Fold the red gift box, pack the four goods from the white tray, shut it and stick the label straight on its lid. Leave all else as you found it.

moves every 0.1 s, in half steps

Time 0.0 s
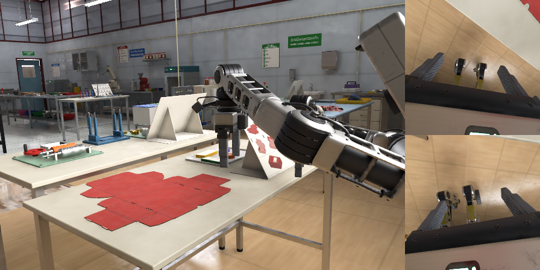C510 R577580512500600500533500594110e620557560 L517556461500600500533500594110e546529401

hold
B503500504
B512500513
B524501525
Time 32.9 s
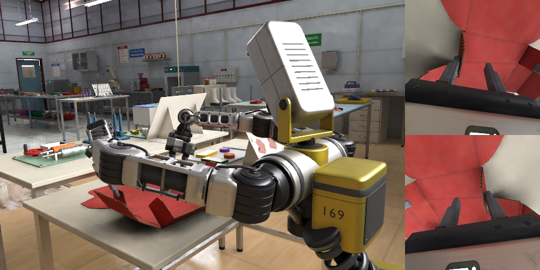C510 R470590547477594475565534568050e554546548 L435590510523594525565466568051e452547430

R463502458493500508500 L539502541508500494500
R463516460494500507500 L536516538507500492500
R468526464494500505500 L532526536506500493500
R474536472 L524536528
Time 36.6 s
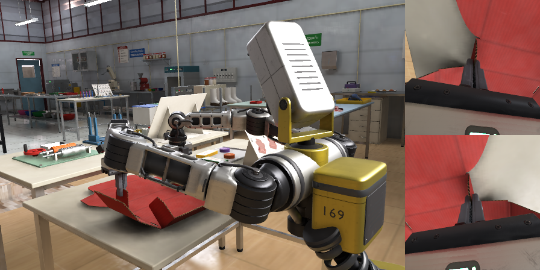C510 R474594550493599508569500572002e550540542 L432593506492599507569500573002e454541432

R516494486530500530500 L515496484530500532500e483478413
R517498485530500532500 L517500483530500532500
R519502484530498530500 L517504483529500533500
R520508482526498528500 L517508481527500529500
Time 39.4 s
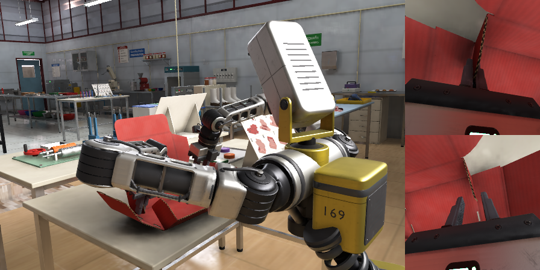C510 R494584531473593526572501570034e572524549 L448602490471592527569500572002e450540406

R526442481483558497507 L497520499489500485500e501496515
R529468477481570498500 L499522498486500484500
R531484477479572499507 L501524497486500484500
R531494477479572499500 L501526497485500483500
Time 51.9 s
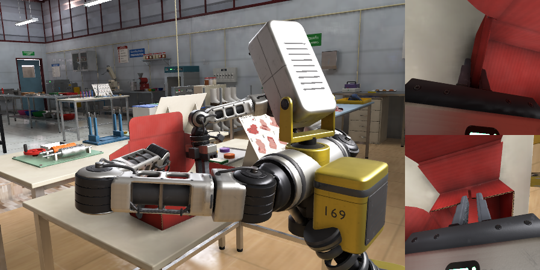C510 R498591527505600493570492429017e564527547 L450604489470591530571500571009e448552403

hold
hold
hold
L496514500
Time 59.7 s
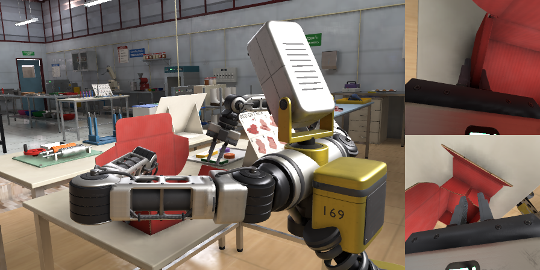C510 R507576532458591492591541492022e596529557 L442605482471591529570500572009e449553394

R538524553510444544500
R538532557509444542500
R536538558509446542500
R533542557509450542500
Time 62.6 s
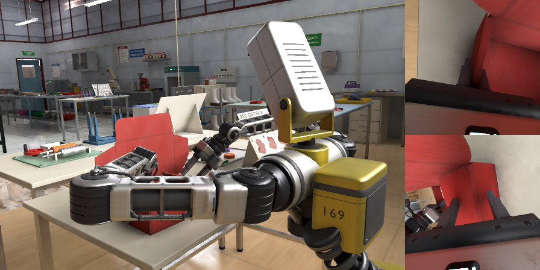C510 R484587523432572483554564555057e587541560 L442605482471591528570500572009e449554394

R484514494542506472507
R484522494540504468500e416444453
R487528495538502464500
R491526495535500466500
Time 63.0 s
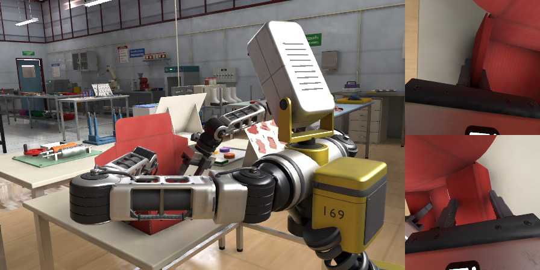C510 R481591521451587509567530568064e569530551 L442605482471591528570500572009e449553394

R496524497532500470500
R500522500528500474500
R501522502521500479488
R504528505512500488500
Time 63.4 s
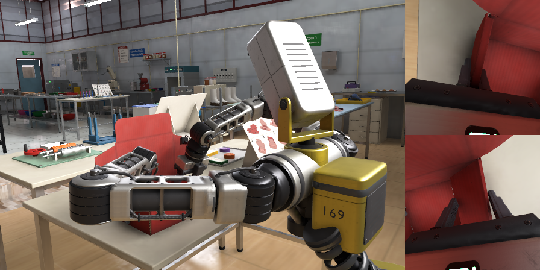C510 R481596522470591527570502571053e557527542 L442605482471591528570500572009e449553394

R504534503503498496490
R505532506500500500486
R507532506498500501490
R508526507498500501490
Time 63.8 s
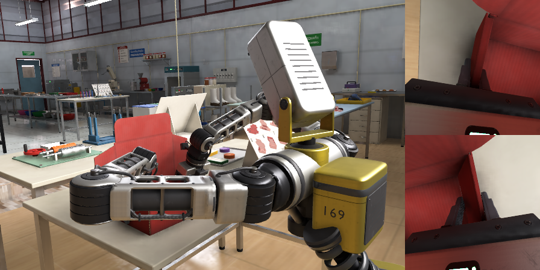C510 R482601523471591529570499572035e556529543 L442605481471591528570500572009e449553394

R509512509498500501479
R508506512
R506502508500500500491
R506496508500500500492
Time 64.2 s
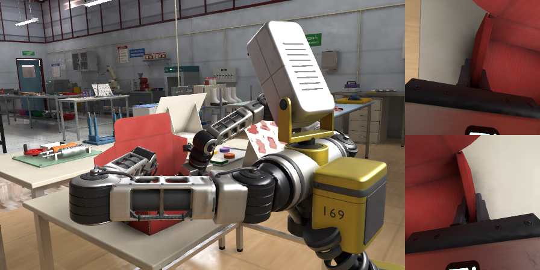C510 R484602525471591528570500572013e559529545 L442605481471591528570500572009e449553394

R503492505
R499488503500500500495
R498486501
hold
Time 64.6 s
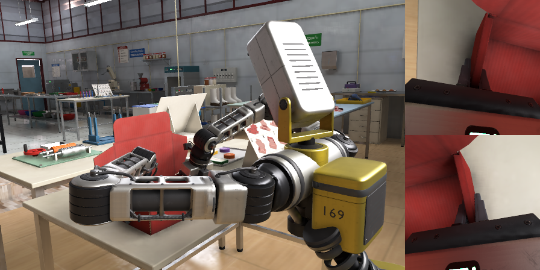C510 R485601525471591528569500572010e560528545 L442605482472591529570499572009e449554394

hold
hold
hold
R500514500
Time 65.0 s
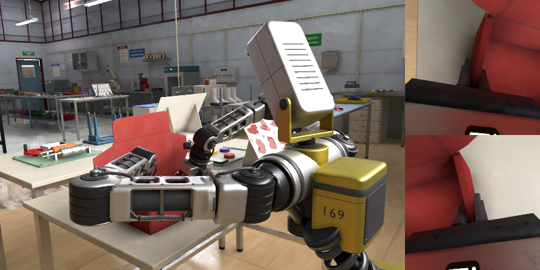C510 R485601525472591529570499572010e559528545 L442605482472591530570498572009e449554394

R499532498
R499538498
R500542500
R500548500e485516496
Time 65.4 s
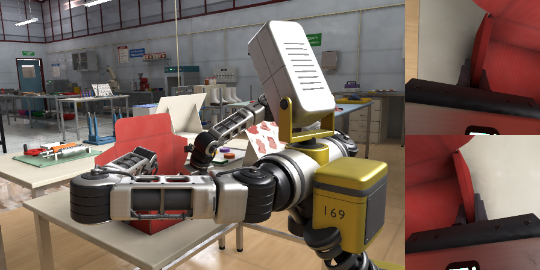C510 R485604525470591529570500572009e559530545 L442605481471591528570500572009e449553395

R501548497
R501546497
hold
R500542500499500498500
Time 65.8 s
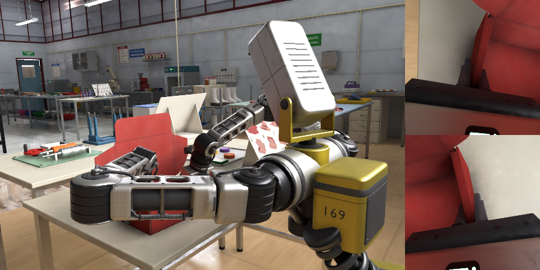C510 R485605525471591529570500572010e558530545 L442605481471591528570500572009e449553395

hold
hold
hold
R499520498500500500495 L498504501500500500495
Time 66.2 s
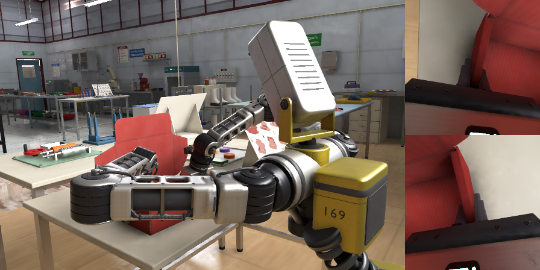C510 R485605525471591528570500572009e558530545 L442605481471591528570500572009e449554395

R499504498500500500495 L496502500
R496500497500500500495 L496500500500498500500
R499500498 L497500499
hold
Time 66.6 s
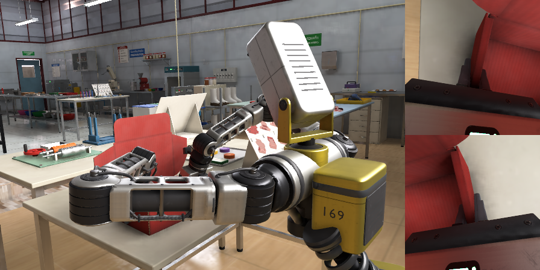C510 R484605525471591528570500572009e558530544 L442605481471591528570500572009e449554394

hold
R500500500
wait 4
L502500499
hold
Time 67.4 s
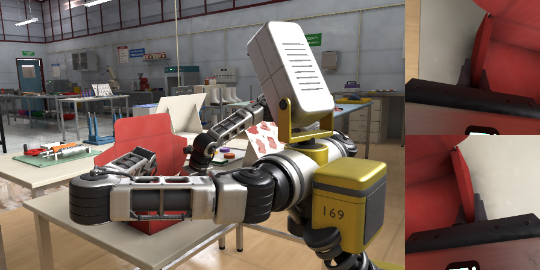C510 R484605525471591528570500572009e558530545 L442605481471591528569500572009e449553394

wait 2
R500498500 L500498500
R500492500e500490500 L500490500e501486502
R500482500e500480500 L500480500e501476502
R500472500e500470500 L500472500e500470500
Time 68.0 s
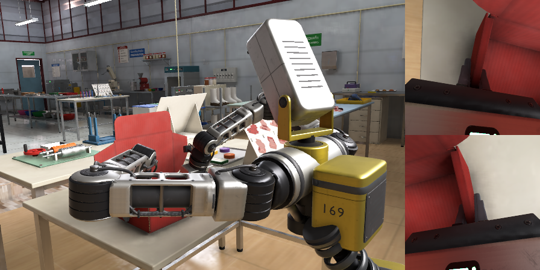C510 R484603525471591528570500572009e558527545 L442602481471591528569500572009e449551394

R500464500e499464498 L500466500e500464500
R500456500e502458499 L500456500e500460500
R500452500e502456499 L500452500e500458500
R500452500e502456499 L500454500e500458500
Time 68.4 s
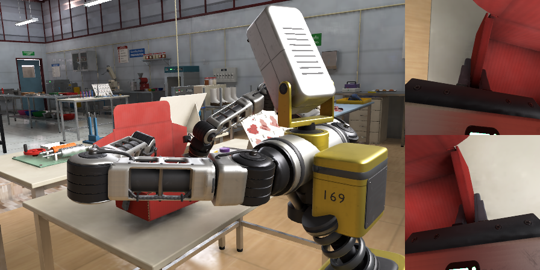C510 R484593525471592528570500572009e559519544 L442593481471591528569500572009e449542394

R500458500e500460500 L500458500e500460500
R500460500e500460500 L500460500e500460500
R500460500e500460500 L500460500e500460500
R500462500e499460498 L500462500e500460500
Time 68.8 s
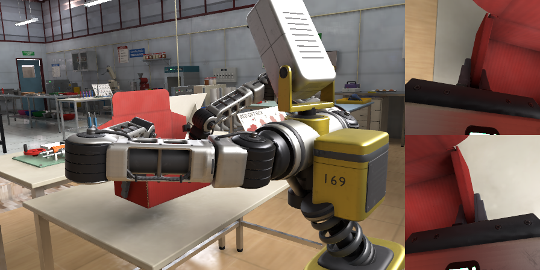C510 R484584525471591528570500572009e559510545 L442584481471591528569500572009e449533394

R500464500e499462498 L500464500e500462500
R500466500e500464500 L500464500e500464500
R500464500e498464501 L500464500e500464500
R500460500e498460501 L500460500e500462500
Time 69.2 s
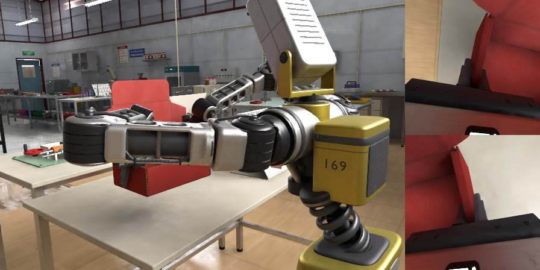C510 R484576525471591528570500572009e559502545 L442576481471591528569500572009e449525394

R500458500e499456498 L500458500e500458500
R500460500e499458498 L500460500e500458500
R500462500e499460498 L500462500e500460500
R500462500e500462500 L500462500e500462500
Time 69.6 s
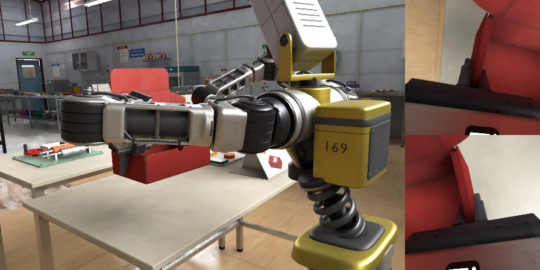C510 R484567525471591528570500572009e559493544 L442567481471591528569500572009e449516394

R500462500e500462500 L500462500e500462500
R500462500e500462500 L500462500e500462500
R500462500e500462500 L500462500e500462500
R500464500e500462500 L500462500e500462500
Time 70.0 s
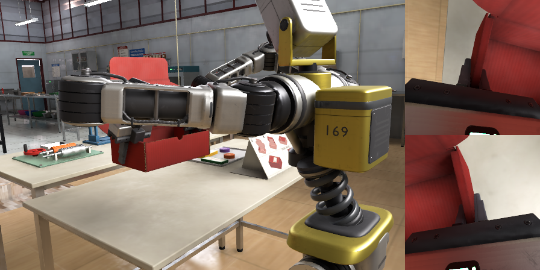C510 R484558525471591528570500572009e559484545 L442558481471591528569500572009e449508394

R500466500e497462499 L500464500e500464500
R500460500e499460498 L500460500e500460500
R500462500e499462498 L500462500e500462500
R500464500e500464500 L500466500e500464500
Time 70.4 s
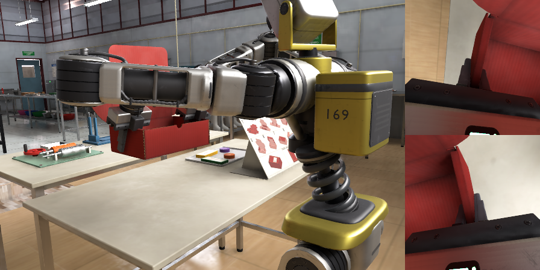C510 R484550525471591528570500572009e559476544 L442550481471591528569500572009e449499394

R500468500e498464501 L500470500e498466501
R500474500e496464500 L500474500e498464501
R500484500e497476499 L500482500e497474499
R502494499
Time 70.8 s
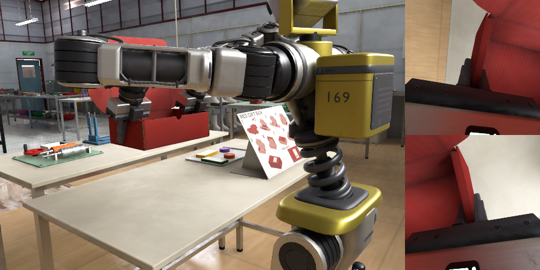C510 R484544525471591528569500572009e558469545 L442544481470591528569500572009e449492394

L500498500
hold
hold
R500498500
hold
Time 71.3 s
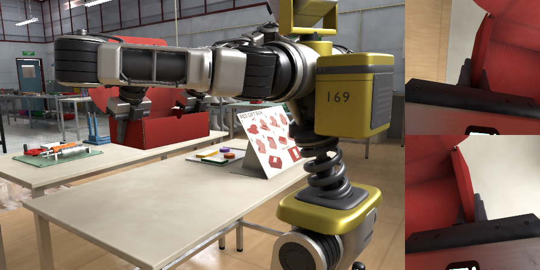C510 R484544525471591528570500572009e558469545 L442544481471591528569500572009e449492394

B500500502
B500500507
B499500512
B499500517
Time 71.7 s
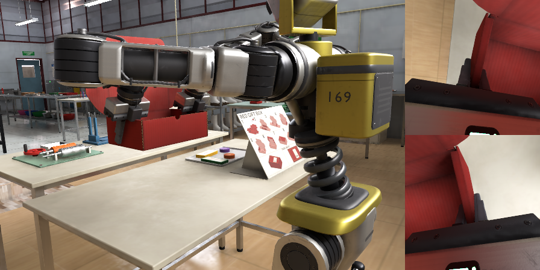C510 R482544523470592527568500574009e556469544 L441544478470591527567500574009e450492392

B499500522
R499498498 L499500498 B499500527
B499500532
B499500537
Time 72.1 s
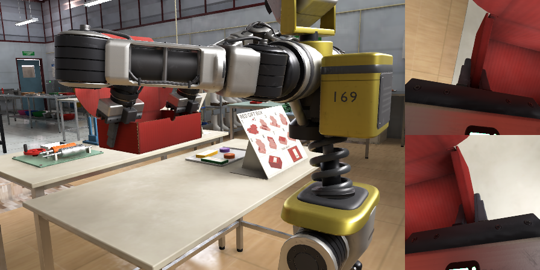C510 R476544514468591525561500579009e548469542 L438544466468591525561500579009e454492382

B498500541
R500500500 B498500545
L501498497 B498500550
B497500554
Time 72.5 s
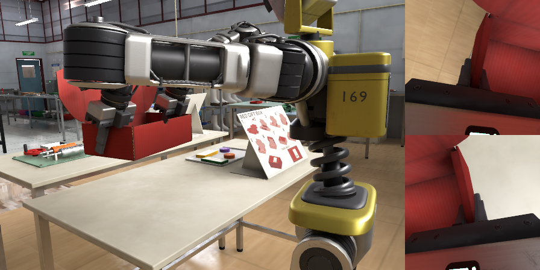C510 R466544499465592520549500587009e535469538 L437544446464591520548500588009e464492366

B497500557
R500498500 B497500561
B497500565
B497499568
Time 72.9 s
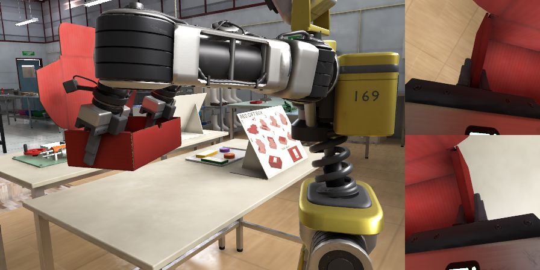C510 R458544478462592513531500595009e518469529 L439544419461591513531500595009e481492347

B497499571
R500500500 B497500574
B497500576
B497500578
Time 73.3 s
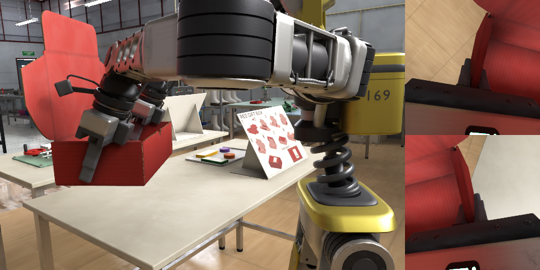C510 R453544450460592504508500600009e500469515 L448544389459591503508500600009e505492328

B497500580
B496500582
L502500499 B496499583
B496499584
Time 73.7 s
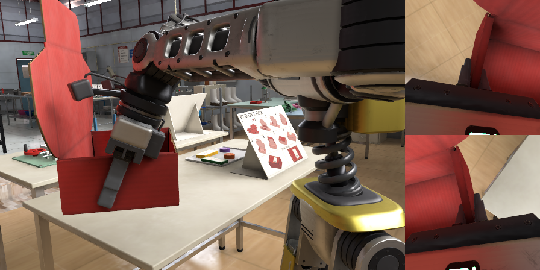C510 R456544420460592493483500599009e485469494 L466544360460591493483500598009e536492315

B497500585
B497500586
B496500585
B496500585
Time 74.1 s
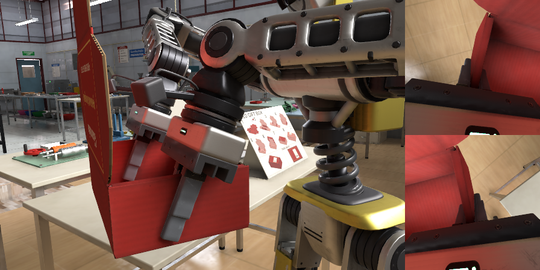C510 R466544390463592483458500591009e475469469 L492544335463591483457500590009e571492310

B496500584
B496499583
B497499582
B497500581
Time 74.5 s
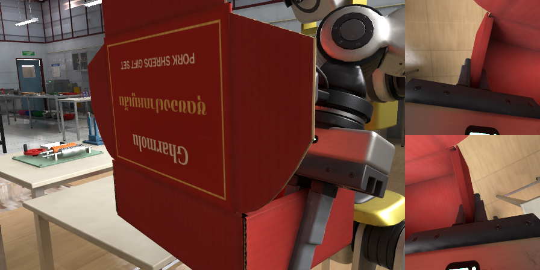C510 R483544365469591474436500577009e472469444 L522544318469591474436500577009e606492314

B497500579
B496500577
B497500575
B497500572
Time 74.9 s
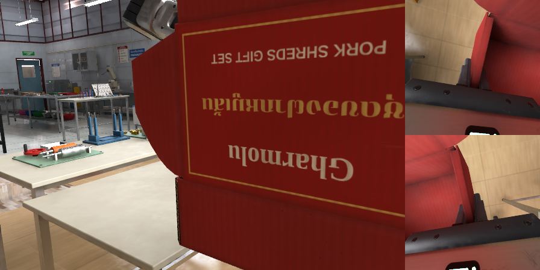C510 R504544346476591468420500560009e475469420 L553544309476591467420500560009e636492326

B497500569
B497500566
B497499563
L498500501 B497499559
